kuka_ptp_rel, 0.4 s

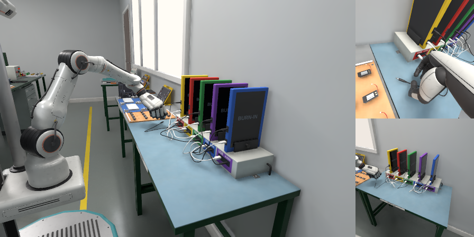R joints -34 26 88 -64 75 99, 682 254 40, 23 13 -96, 48 -88 0, 5, tips 24 48 155, 25 86 157, 8 61 105, -14 57 93, -30 56 85. Torso joints 272. Base. Camera 174 -911 452, 47 83 -30, 88 -48 2

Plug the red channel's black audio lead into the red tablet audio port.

PTP_REL {A1 -0.09, A2 5.33, A3 -3.70, A4 -0.18, A5 -0.91, A6 1.95}
GRIP(4.4)
